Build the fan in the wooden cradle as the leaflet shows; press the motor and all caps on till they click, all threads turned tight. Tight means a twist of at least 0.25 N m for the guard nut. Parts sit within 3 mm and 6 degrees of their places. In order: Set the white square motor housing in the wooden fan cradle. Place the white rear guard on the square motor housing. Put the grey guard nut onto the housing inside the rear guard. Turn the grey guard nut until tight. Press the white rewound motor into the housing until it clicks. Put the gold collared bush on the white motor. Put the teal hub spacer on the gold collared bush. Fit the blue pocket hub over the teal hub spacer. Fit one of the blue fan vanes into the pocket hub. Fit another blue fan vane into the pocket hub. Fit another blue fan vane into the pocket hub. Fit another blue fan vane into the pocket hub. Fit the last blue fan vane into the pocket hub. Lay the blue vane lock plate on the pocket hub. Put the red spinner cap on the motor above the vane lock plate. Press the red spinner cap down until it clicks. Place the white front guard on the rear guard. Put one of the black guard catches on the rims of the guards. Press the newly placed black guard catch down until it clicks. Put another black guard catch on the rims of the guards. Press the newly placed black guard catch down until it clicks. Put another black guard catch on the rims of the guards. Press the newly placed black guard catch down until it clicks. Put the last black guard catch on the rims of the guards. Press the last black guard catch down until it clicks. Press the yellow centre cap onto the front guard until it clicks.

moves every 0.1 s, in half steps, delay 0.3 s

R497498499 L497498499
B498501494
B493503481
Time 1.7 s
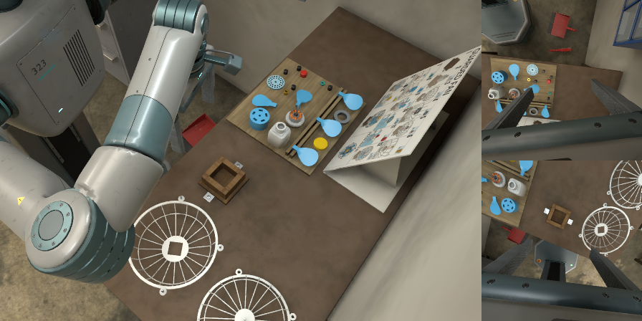C560 R479670371500600500461500408128e453616291 L549669488500600500539500592128e478600535

B487506463
L493494499 B482508448
B479510439
B479510438
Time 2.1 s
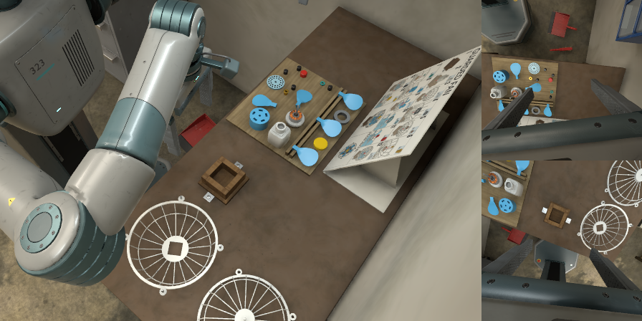C560 R475670368499600500456500410128e444616290 L552670481500600500544500590128e482600532

B481509444
B486507457
B492504474
hold
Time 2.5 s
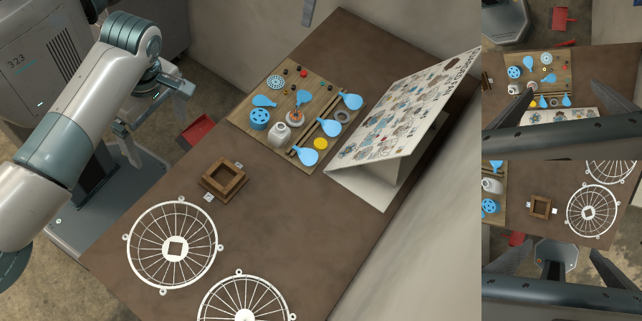C560 R460669359500600500443500418128e422616287 L553669459500600500557500582128e492600522

hold
hold
hold
hold
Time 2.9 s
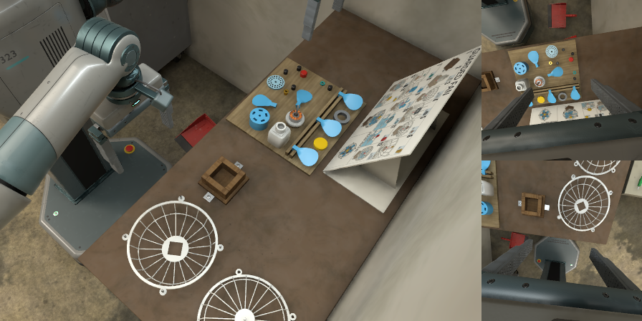C560 R455670357500600500438500422128e408617287 L555669450500600500562500578128e498599515

hold
hold
hold
E501500
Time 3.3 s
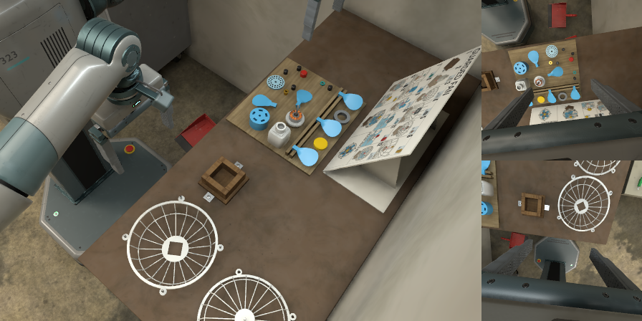C560 R455670357500600500438500422128e408616287 L554669450500600500562500578128e498600515

E517494
E544485
E572476
E586472
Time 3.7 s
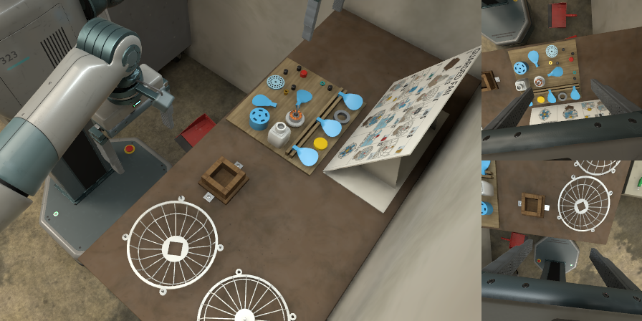C560 R455670356500600500438500422128e408616287 L554669450500600500562500578128e498600515

E576475
E549484
hold
hold
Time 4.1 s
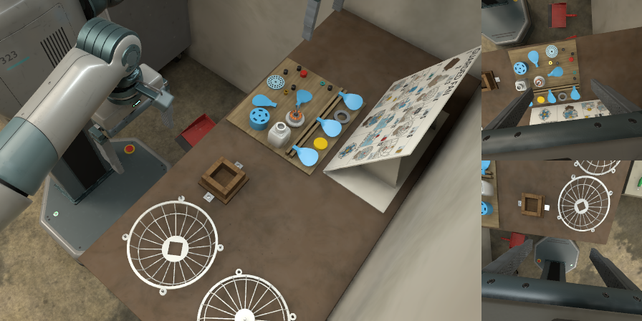C560 R455670357500600500438500422128e408616287 L554669450500600500562500578128e498600515

hold
hold
hold
hold
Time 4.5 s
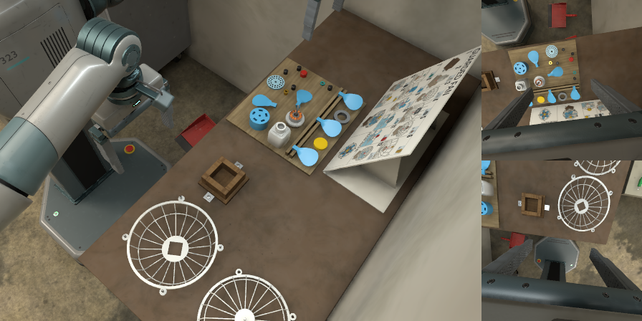C560 R455670357500600500438500422128e408616287 L554669450500600500562500578128e498600515

hold
L496496501
L497496505
L497496511500498500500
L497496518500496500500
L497496524499494498500
L496496528499494498500e490502515
L496496535499494498500e487502519
L495496541500492500500e485502521
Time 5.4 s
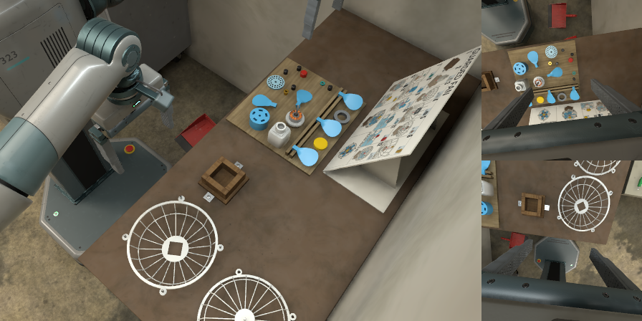C560 R455670356500600500438500422128e408616287 L554669452500600500562500579128e498600516

L495496545500490500500e485508525
L494498550500490500500e484512530
L493500552499490498500e483516534
L489504555500488500500e480518537
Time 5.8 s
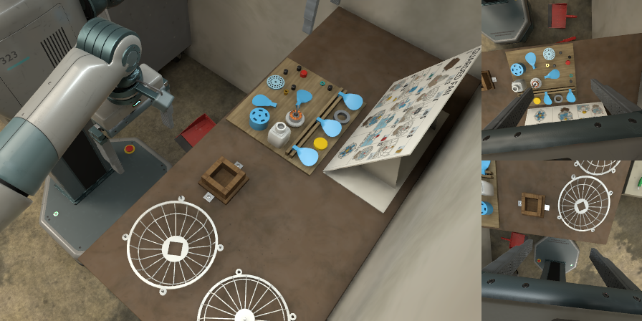C560 R455670357500600500438500422128e408616287 L554669458500600499558500581128e495601521

L487506556498488501500e480520537
L485510556498488501500e480524537
L485512556498488501500e478528540
L485516555499488502500e478532540
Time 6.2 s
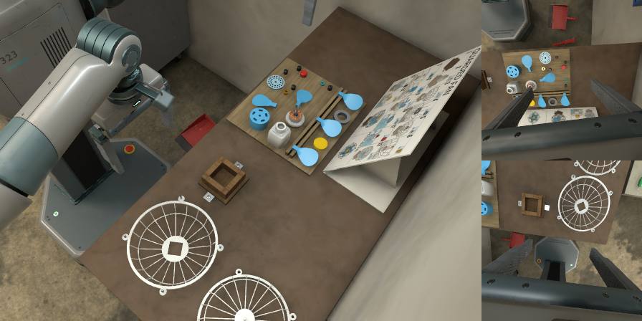C560 R455670357500600500438500422128e408616287 L554669466501600499553501585128e491604528

L482520553497488503500e482540539
L481526549497488503500e484542536
L480530544495490506500e486546536
L478532538495490506500
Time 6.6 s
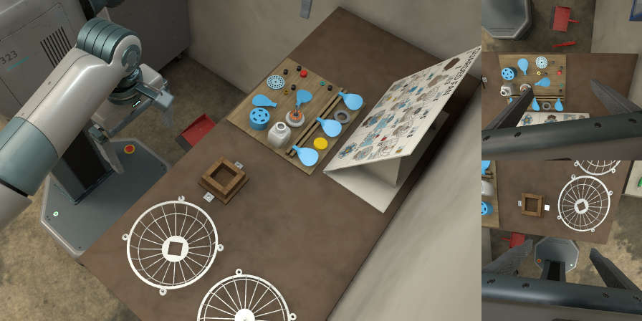C560 R455670357500600500438500422128e408616287 L552672475500600497547503588128e487610535

L478536532495492506500
L478540525495492506500e493558527
L478542519495494506500e498560521
L478542511495496506500e501564518
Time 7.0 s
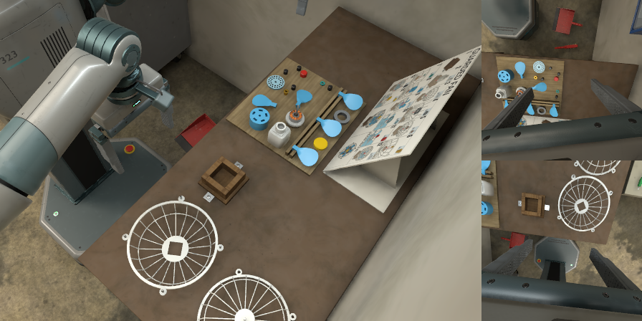C560 R455670357500600500438500422128e408616287 L549677482498600494542506591128e485618541

L480542502495498506500e506564513
L479542494495500506500e512566507
L481542485495500506500e514566504
L483540478495502506500e518566499
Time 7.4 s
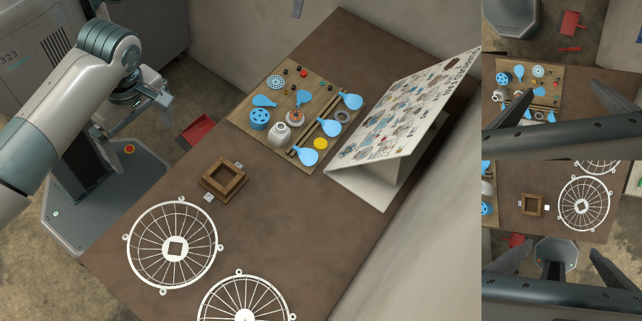C560 R455670357500600500438500422128e408617287 L546684485495599491539510592128e483627545

L485538471497504505500e526566490
L485534465497506505500e530568487
L488530460499508504500e532562480
L489526455499508502500e534554480
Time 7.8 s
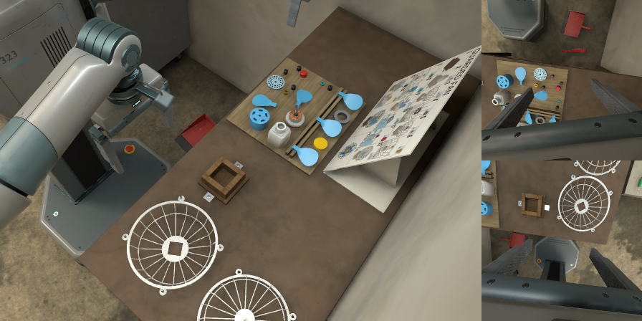C560 R455670357500600500438500422128e408616287 L544690483492599488538514591128e485636545

L492522452499510502500
L493516450500510500500
L495512447502510499500e538540468
Re502498499 L494508445501510498500e537532464
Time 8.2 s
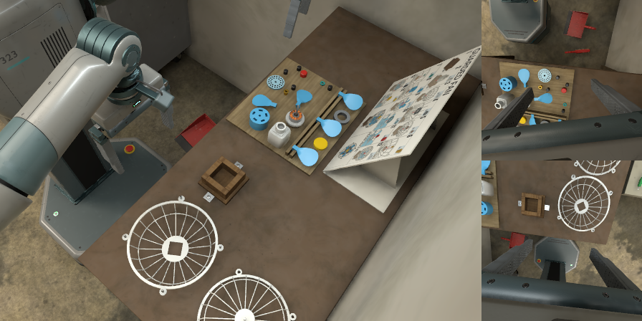C560 R455670357500600500438500422128e408617287 L543695477490599488541516590128e489643543

Re500498500 L497504447501510498500e537524464
L497498449503512497500e537520464
L497494449503512495500e539514461
L498490451505512494500e539508461
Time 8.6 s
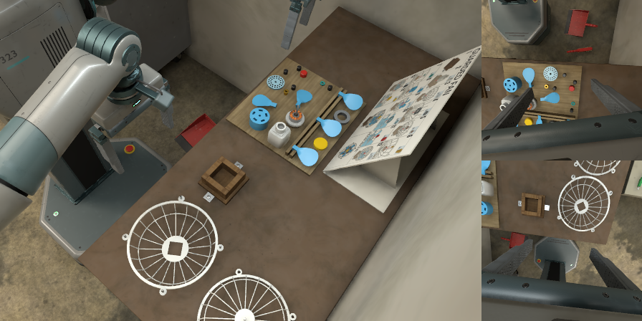C560 R455670357500600500438500422128e408616287 L542698468489599489547515587128e495650538

L498488452505510494500e535504463
L500486456505510494500e533500463
L500484458505510494500e532494466
L501484462506510492500e528494467
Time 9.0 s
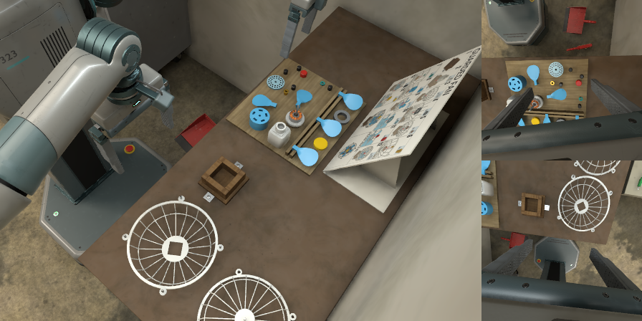C560 R455670357500600500438500422128e408616287 L542698460490599492552512584128e500651532

L500482466506508492500e528492467
L501482468506508492500e526492469
L500482473505506494500e523492472
L501482475505506494500e519492473
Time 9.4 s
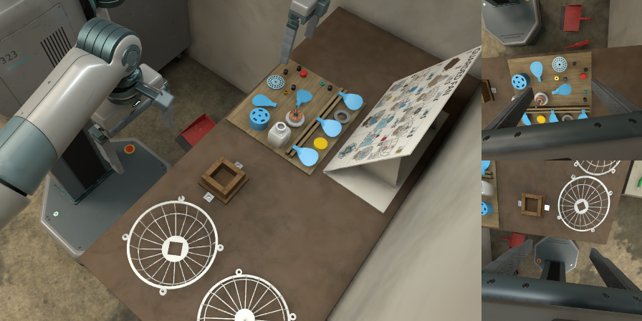C560 R455670357500600500438500422128e408616287 L543696455493600494557509582128e504651528

Re502502501 L500484479505504494500e517490478
L499484484503504495500e513492481
L498486486503504495500e509490483
L498488488
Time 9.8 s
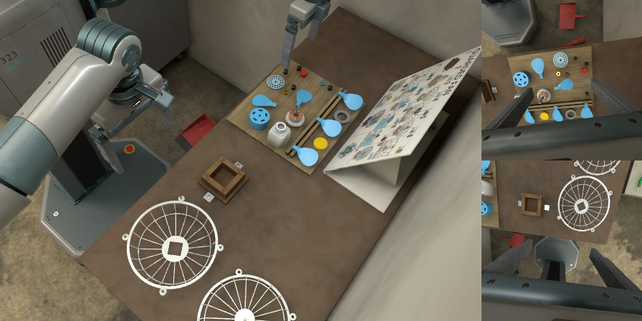C560 R455670357500600500438500422128e408616287 L543693449497600498560504580128e507649523

L497490490501502498500
L498492494501502498500
hold
hold
